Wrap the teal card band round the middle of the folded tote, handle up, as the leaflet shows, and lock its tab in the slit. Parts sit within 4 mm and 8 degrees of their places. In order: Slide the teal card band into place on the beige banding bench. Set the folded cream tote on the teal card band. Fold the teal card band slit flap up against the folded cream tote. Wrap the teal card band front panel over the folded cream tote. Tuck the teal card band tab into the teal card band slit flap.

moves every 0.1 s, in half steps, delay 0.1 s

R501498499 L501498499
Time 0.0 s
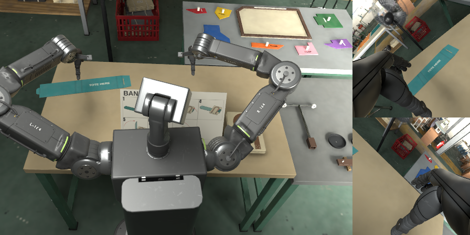C552 R527715489500600500491500600080t513490603i518589604m503590605r489590602l476588586e595670426 L417714474500600500509500400080t513510603i518411604m503410605r489410602l476412586e383664384

Lm500501500
Li498500500m500516499r500509501l500502501
Li497500500m500537488r500536496l502520506
Li496500500m501547468r502554473l505545497
Li497500500m502536463r502545457l506552473
Lm501516473r502521461l504534460
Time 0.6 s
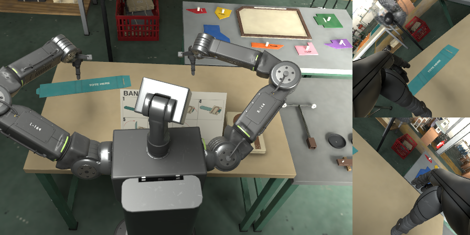C552 R527715489500600500491500600080t513490603i518589604m503590605r489590602l476588586e595670426 L417713474500600500509500400065t513510603i514411604m504455585r490457588l479445589e384664384

Li499500500m501504488
Lm500502494l500500488
L500500497m500501496r500500498l501500498
L494512489507500501500m500500497r500500498l501500498
L483534477520500502500
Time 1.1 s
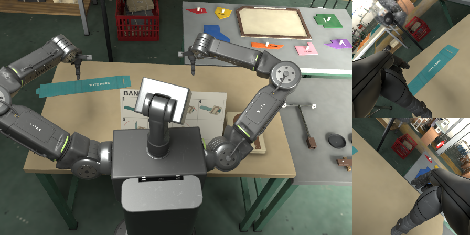C552 R527715489500600500491500600080t513490603i518589604m503590605r489590602l476588586e595670426 L417714474500600500509500400060t513511603i513411604m505464563r491467558l482468553e383664384

L471556464531500504500
L463572457539500505500r500500499l500500499
L466570457539500505500
R500500497 L474562463534500504500r500499499e444656445
L483552471530500502500e466624451
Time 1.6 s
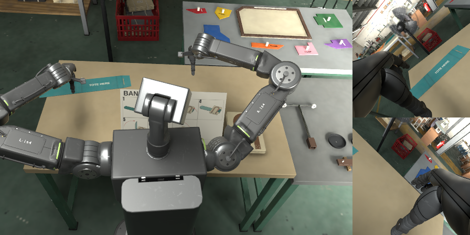C552 R527715489500600500491500600080t513490603i518589604m503590605r489590602l476588586e595670426 L409726468498597523509524403061t513511603i513411604m505463562r492467556l482468550e373681373

L487550478527500503500
L483562480530496502500
L479580484535492499500l500499500
L492590512531486492500
L509588548523478483500
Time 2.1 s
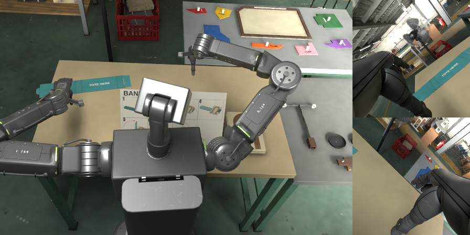C552 R527715489500600500491500600080t513490603i518589604m503590605r489590602l476588586e595670426 L405739465496589546512546412061t513511603i513411604m505463562r492466555l482467550e369695363

L527574585508472475500
L538558605497468473500e518692628
L548544615488468471500
L553536616485470471500
L554536617484470470500
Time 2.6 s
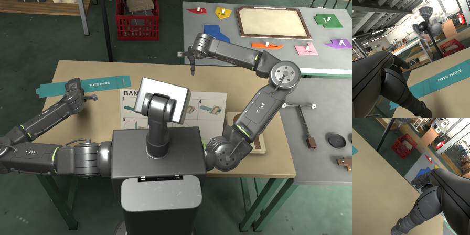C552 R527715489500600500491500600080t513490603i518589604m503590605r489590602l476588586e595670426 L411753485503588548538543418061t513511603i513411604m505463562r492466555l482467550e370727382

L554536617484470470500
L553536619485470468500
L553536619487470470500e603540625
L551536617485468471500e607522618
L550536616485468471500e612506612
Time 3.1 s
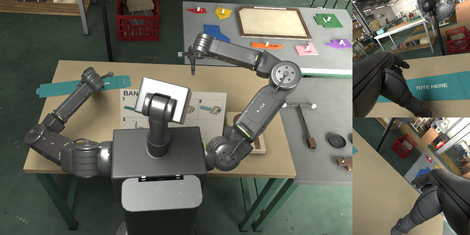C552 R527715489500600500491500600080t513490603i518589604m503590605r489590602l476588586e595670426 L423761510514591539563522425061t513511603i513411604m505463562r492466555l482467550e389746410

L548540612485470471500e614496603
L545544603487472472500
L535556579490478478500
L524564551495486485500
L511568523497492492500
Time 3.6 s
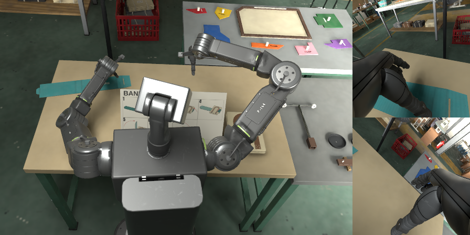C552 R527715489500600500491500600080t513490603i518589604m503590605r489590602l476588586e595670426 L433771532524591533578502438061t513511603i513411604m505463562r492466555l482467550e412745431

L502564507
L499546499
hold
L500508497
hold
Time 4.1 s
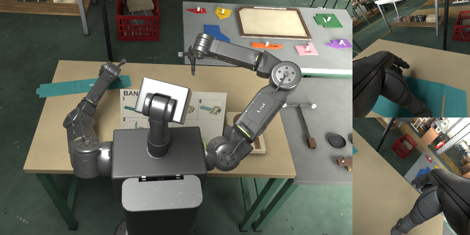C552 R527715489500600500491500600080t513490603i518589604m503590605r489590602l476588586e595670426 L434781534526591533580499440061t513511603i513411604m505463562r492466555l482467550e418748432

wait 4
L498498496
hold
hold
hold
L499502499t500498501i500502501
L496506499t500495502i500505502
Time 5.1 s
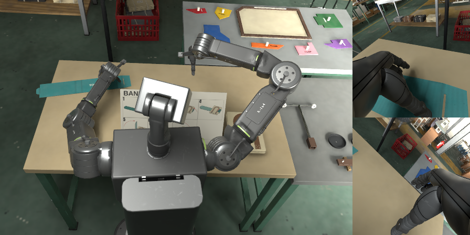C552 R527715489500600500491500600080t513490603i518589604m503590605r489590602l476588586e595670426 L434781534526591533580499440061t513511603i513411604m505463562r492466555l482467550e418748432

L496510499501500499500t500498501i500502501
L496512499t500495501i500504501
L496512499t500492502i500508502m500500499r500500499l500500499
L496512499t500499500i500502500m501500500r500501500l500501500
L497516497t500499501i500504501m500501500
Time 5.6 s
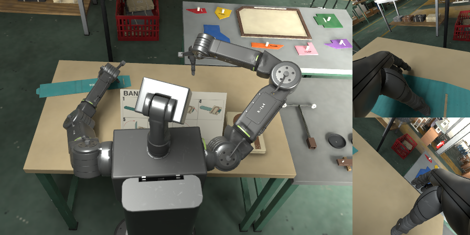C552 R527715489500600500491500600080t513490603i518589604m503590605r489590602l476588586e595670426 L433784534526590534580499440049t513503605i513419606m505463562r492466555l482467550e418749432

L500518497t500491501i500511501m500500498r500500499l500500499
L500514497t499500500i499500500m499500500r500499500l501500500
Lt500493501i500506500m500500499r500499499l501499499
Lt500491501i500506500m500500497r500500497l501500498
Lt499490501i500508501m500500497r500500498
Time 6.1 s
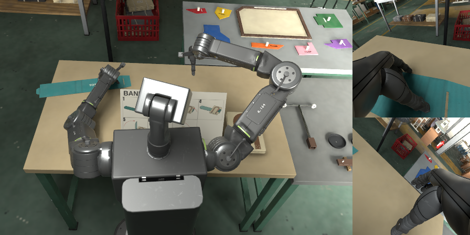C552 R527715488500600500491500600080t513490603i518589604m503590605r489590602l476588586e595670426 L433786534526590534580499440044t514501606i513424607m505464561r492466555l482467549e418749431

Lm500500497r500500498l500500498
Lt499495500i500503500m500500497r500500498l500500498
L501506490500502500500t499496500i500501500
L506504476500508500500t499495500i500502500m500500497r500500498l500500498
L507502458500516500500t498497500i500501500r500500498
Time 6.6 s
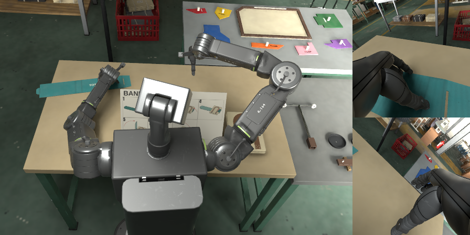C552 R527715489500600500491500600080t513490603i518589604m503590605r489590602l476588586e595670426 L433786533527590534579499439039t515497606i513426607m505463556r492466551l482467546e418749431

L509502444500526500500t496501500i499499500m500500498r500500498l500499498e448518457
L509502433499530501500t497503499i499498499m500499499r500499499e439516449
L507502429499534501500t498504499i500496499m500499501l500499500
L507502426499534501500t498504499i500496499m500500502r500499501l500500501
L504502426500534500500t498503499i500496499m500500503r500500502l500500502
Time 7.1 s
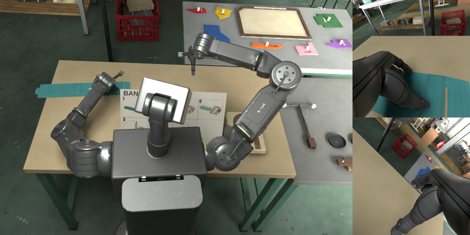C552 R527715489500600500491500600080t513490603i518589604m503590605r489590602l476588586e595670426 L435786521532590528567500425042t515498605i513423606m505463555r492465549l482466544e407753422

L501502426500534500500t498503500m500501503r500500502l500501502
L498502426499536499500i500498500m500500503r500500502l501501502
L495502427499536499500t498502500i500498500m500500503r500500502l501500502
L493502430499536499500
L488502428500534500500i499501500r500500502
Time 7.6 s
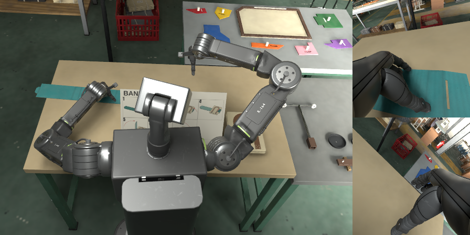C552 R527715489500600500491500600080t513490603i518589604m503590605r489590602l476588586e595670426 L435786506538590520546500411048t515502605i513419606m505463559r492466552l482467547e395754410

L486502429500534500500t498498500i500503501r500500501
L483502429500534500500m500500499r500500499
L479502430500534500500l500500499
L476502431500534500500e451454449
L473502431497536500500t497499500i500502500m500500499e453450451
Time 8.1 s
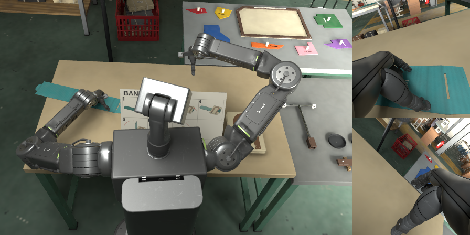C552 R527715489500600500491500600080t513490603i518589604m503590605r489590602l476588586e595670426 L431786492541590511524500403045t516500605i513420606m505463559r492466552l482466547e384749398

L469502433497536500500r500500499
L466502436500536500500i499502500m500500499l500500499
L465502437500534500500t498500500i499501500
L461502436500534500500t499502500i499501500
L458502439499534499500i499500500m500500501r500500501l500500501
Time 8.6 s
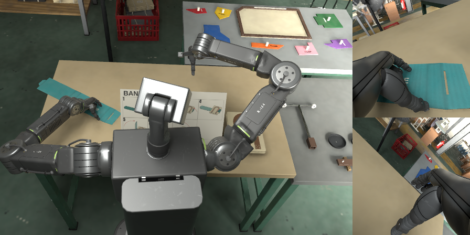C552 R527715489500600500491500600080t513490603i518589604m503590605r489590602l476588586e595670426 L424786478542591500499500400045t514499605i513420606m505463558r492466551l482466546e375738388

L454502441497534500500t499502500i499500500
L452502442497534500500t499504499i499498499m500500504r500500502
L451502444500534500500l500500501
L459498453500530500500t499504499r500500502l500500501
L474490469500522500500l500500501
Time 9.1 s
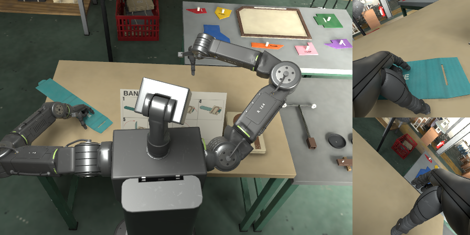C552 R527715489500600500491500600080t513490603i518589604m503590605r489590602l476588586e595670426 L414786466541591490475500403052t514504605i513416605m505463562r492466553l482466548e370730379

L490472484r500500502l500500501
L498448493t500499500l500500501
R503490497 L504424493501496501500t500499500l500501502
R503476497 L508402491506486502500
R503462497 L512384487513478503500t500501500i500499500
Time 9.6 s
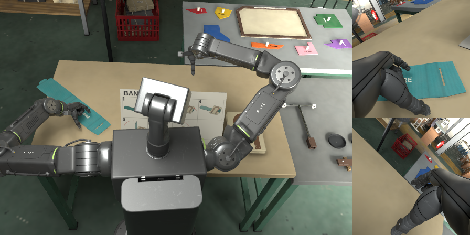C552 R527715489500600500491500600080t513490603i518589604m503590605r489590602l476588586e595670426 L412777463540591488469501405052t513504605i512417605m505463562r492466555l482467550e369724376

R501458499 L513374482517470505500
R500464497 L516368479520466504500t500502500i500498500
R501478499 L519366479520464504500
L519380482519468503500t500502500
L515406486516476503500
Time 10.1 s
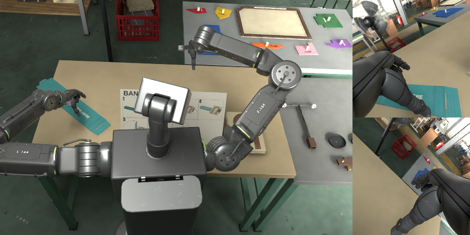C552 R527708489500600500491500600080t513490603i518589604m503590605r489590602l476588586e594668425 L414750460536593509492513401055t513507604i512414605m505463562r492466555l482467550e367703366

L509438490510484501500
L505466494506492500500
hold
L501496499
hold
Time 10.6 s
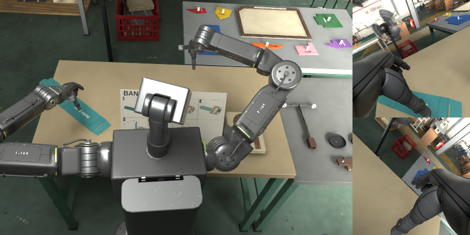C552 R527708489500600500491500600080t513490603i518589604m503590605r489590602l476588586e594668425 L416740459534592518501519402056t513508604i512414605m505463562r492466555l482467550e369694361

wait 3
R504498496
L503500497
hold
hold
L501498499
hold
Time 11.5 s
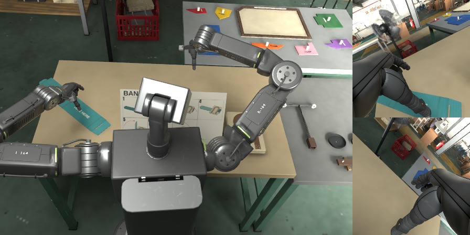C552 R527708488500600500491500600080t513490603i518589604m503590605r489590602l476588586e595668425 L416740459535592518501519402056t513508604i512414605m505463562r492466555l482467550e369694361

hold
L510520504498506506500t500499501i500502501
L519542509495514514500t500494502i500508502r500500499l501500499
L526560513491518519500t500499500i500503500r500501500l501500500
L529566515491520522500t500496499i500503499
L532568515491522522500t500497498
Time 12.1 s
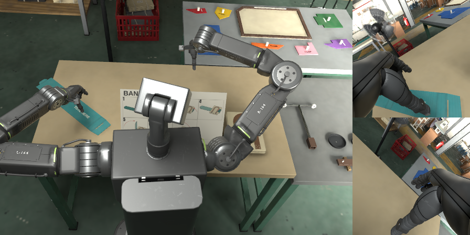C552 R527708489500600500491500600080t513490603i518589604m503590605r489590602l476588586e595668425 L419747461529595512492515401049t513504605i512421607m505463562r492466555l482467550e368701366

L532568515491522522500t500496497i500501495
L532570515491522522500t500495494i500502494
L532570515491522522500t500496494i500503494e515590556
L532570515491522522500t500496494i500504494e521576558
L532570515491522522500t500495493i500504494e523570555
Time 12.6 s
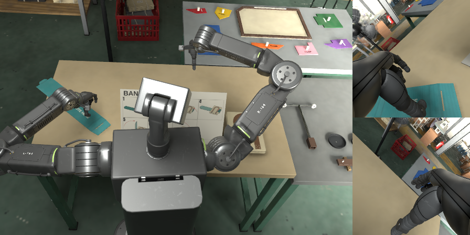C552 R527708488500600500491500600080t513490603i518589604m503590605r489590602l476588586e595668425 L425763464514599503474506404041t513497598i512424599m505463562r492467555l483467550e368723378

L531568514491522522500t500495493i500504494
L529568512493520520500t500495495i500504495
L523568510494516516500t500496500i501505499
L519570506497512513500t500492499i501509498m500500498r500500498l500500498
L511566502t500499500i500501500m500500501r499500500l500499500
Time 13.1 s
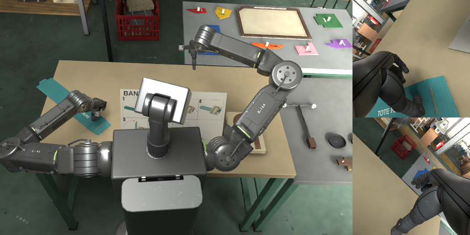C552 R527708489500600500491500600080t513490603i518589604m503590605r489590602l476588586e595668425 L430778467500600496460496408030t513490592i513432593m505463562r492467555l483467550e374736388

L504560498t500495498i500504498m500500499r500499499l500500499
L500544494t500503499i500496499m500500501r500500501l500500501
L494530489r500500501
L487516481500504500500
L478506470500508500500
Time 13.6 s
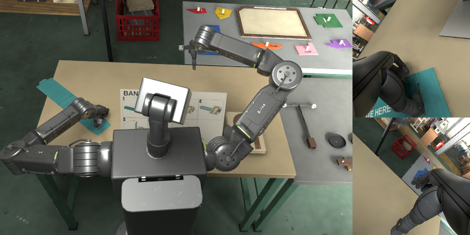C552 R527708489500600500491500600080t513490603i518589604m503590605r489590602l476588586e595668425 L430789466498600495459495409028t513489591i513432591m505463562r492467555l482467550e376741388

L469500459500516500500
L463500451500522500500
R500498497 L457500449500526500500
L454500449500528500500
L451498449499528499500
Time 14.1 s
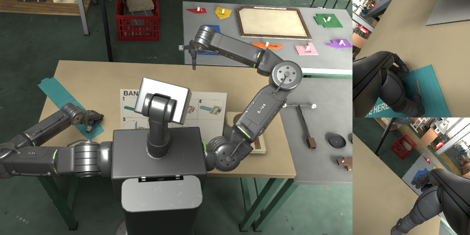C552 R527708488500600500491500600080t513490603i518589604m503590605r489590602l476588586e595668425 L423789458497600496446495416029t513489591i513431591m505463562r492467556l482467550e371732380

L453498453499526499500
L458498460500524500500
L469494472500520500500
L485478484
L498460496t499502500i499499500
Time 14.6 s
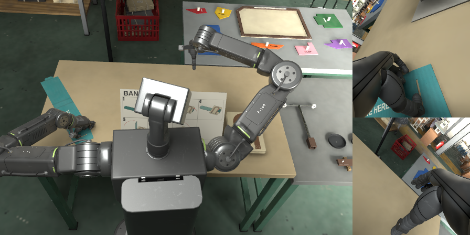C552 R527708488500600500491500600080t513490603i518589604m503590605r489590602l476588586e595668425 L414789449497600497432495427029t513489591i513431591m505463562r492467556l482467550e368719373

L504440504500492497500
L505428510502482491500t500502501i500497502
L501422514505470488500t502503502i500498503
L500424516506464484500i500498503
L498426517507458483500t500503503i500498503
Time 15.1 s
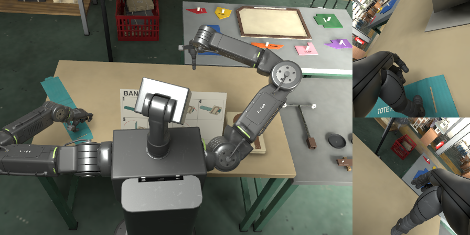C552 R527708488500600500491500600080t513490603i518589604m503590605r489590602l476588586e595668425 L414776451501600498440499420034t514492592i513429593m505463562r492467556l482467550e367713370

L498428517506458481500t499502503
L498430517506458481500t499502503i500497503
L498432517506458481500t499502503i500497503
L497432519509456481500t500502503i500497504
L498432517509456481500t500502503
